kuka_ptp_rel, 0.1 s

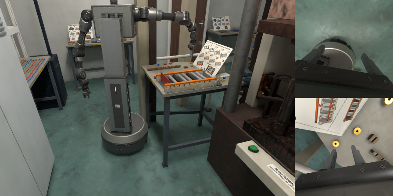R joints 72 76 -106 58 -60 13 4, 357 -740 973, -1 1 -100, -95 32 1, 44. L joints 1 29 -122 44 15 -18 -146, -20 385 562, 0 0 -100, 98 17 0, 110. Torso joints 925. Base. Camera -1714 -506 1549, 87 11 -48, 12 -99 -2

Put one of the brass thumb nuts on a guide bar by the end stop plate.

R: PTP_REL {A1 -1.09, A2 -2.59, A3 -0.24, A4 -4.50, A5 0.69, A6 2.00, A7 4.89}
L: PTP_REL {A1 -0.05, A2 -0.09, A3 0.02, A4 -0.19, A5 -0.01, A6 0.06, A7 0.03}
